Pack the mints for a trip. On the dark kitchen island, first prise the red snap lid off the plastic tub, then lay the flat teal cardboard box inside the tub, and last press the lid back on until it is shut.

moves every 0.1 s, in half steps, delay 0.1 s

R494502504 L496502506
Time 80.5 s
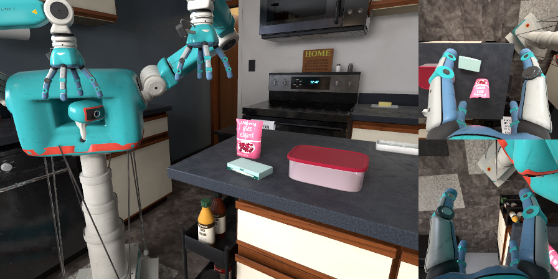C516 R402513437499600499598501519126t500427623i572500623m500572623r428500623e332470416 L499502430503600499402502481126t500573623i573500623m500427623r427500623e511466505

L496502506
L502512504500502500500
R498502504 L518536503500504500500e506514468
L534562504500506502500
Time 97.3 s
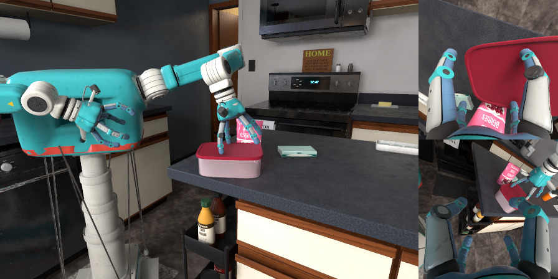C516 R439538433581545539532522408094t500446623i554500623m500554623r446500623e322509402 L521550433532595492418524448126t500573622i573500623m500427623r427500623e520486511

R524522507522528493500e532500506 L431516526500486502500
R525520519522526493500e547460512 L432516529500486502500t500501501e500494458
R523516529522524491500 L436516529500486500500r498500499e496488452
R523514519520526491500 L441516527500488500500
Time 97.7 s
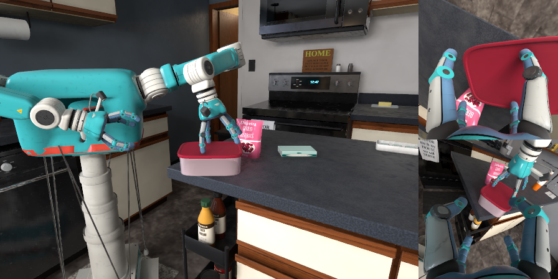C516 R445542432590534529516537409094t500446623i554500623m500554623r446500623e331489407 L507550437529596496423521440126t500572624i573500623m500427623r426500623e520485509

R523518513522528491500e557502519 L447516523500490498500r499500500
R522518509524528491500 L461516516
R520516505522526491500e542532508 L479516511500496496500t500501499
R514512503514520493500 L489516509
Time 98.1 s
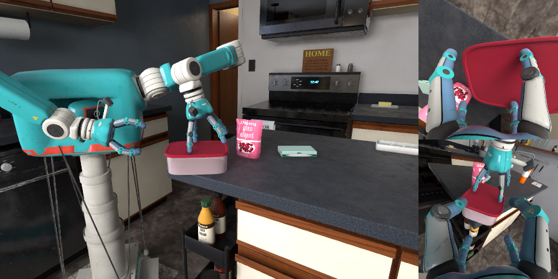C516 R450546432596525514499551414094t500446623i554500623m500554623r446500623e343485413 L499551440527596497425519437126t500573624i573500623m500427623r427500623e519484507

R508506502508512496500
Lr499500499
hold
hold
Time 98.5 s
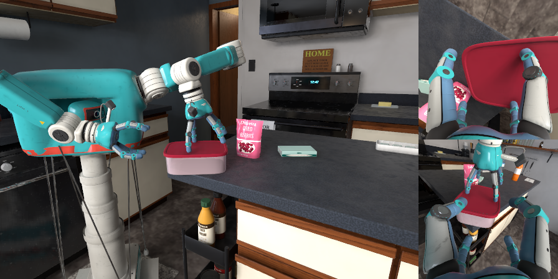C516 R451547431597523509495554416094t500446623i554500623m500554623r446500623e346485414 L499551440527596498425519436126t500573623i573500623m500427623r427500623e519484507

L496514506
hold
hold
R498500508
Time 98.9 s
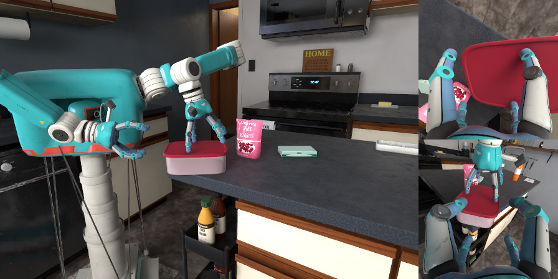C516 R451547431597523509495554416094t500446623i554500623m500554623r446500623e346485414 L499551440527596498425519436126t500573623i573500623m500427623r427500622e519484507

R497500510 Lr500500501
Lt500500501
hold
hold
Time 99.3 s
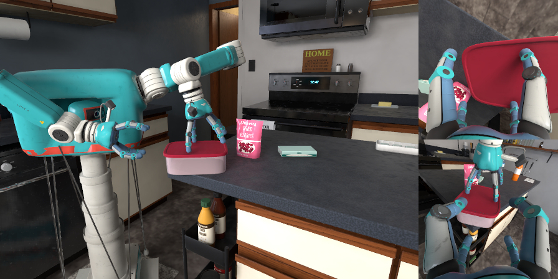C516 R451547431597523509495554416094t500446623i554500623m500554623r446500623e346485415 L499551440527596498425519437126t500573624i573500623m500427623r427500623e519484507

L496512506
L496508506t500500499
L498496506r500500499
L498484506500498498500t500496499i496500500m500505500r505500499
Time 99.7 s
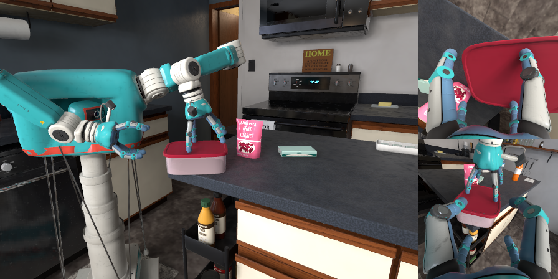C516 R451547431597523509495554416094t500446623i554500623m500554623r446500623e346485415 L499550440528596498426520436126t500573623i572500623m500427623r428500623e519484507

R497498510 L504468506499496510500t500488500i488500500m500512500r512500500
L508462508501494520500t500488500i488500500r511500500
L513468511503492526500t500490500i489500500m500510499r511500500
L516476509504492530500t500493500i496500500m500508500r504500500
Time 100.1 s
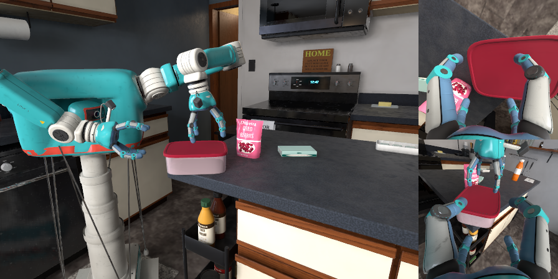C516 R451547431597523509495554416094t500446623i554500623m500554623r446500623e346485415 L501544441514599500426511433107t500560623i560500623m500440623r440500624e519485513

L518484509504490534500t500495500i496500500m500504500r504500500
L517488511504490534500t500499500i499500500m500501500r501500500
L517490513504490534500t500499501i488500500m500512500r512500500
L515492513504490534500t500502500i498500500m500502500r502500500
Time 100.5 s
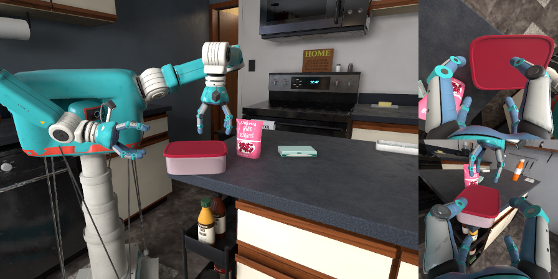C516 R451547431597523509495554416094t500446623i554500623m500554623r446500623e346485415 L505541443488599503431494428097t500556624i555500624m500446624r445500624e519488519

L515492513504492534500t500498500i496500500m500504500r504500500
L517492513504492532500t500498499i503500499m500496499r497500499
R499500510 L517494513506490534500
R503502512 L515494513506490534500i502500500m500497500r498500500
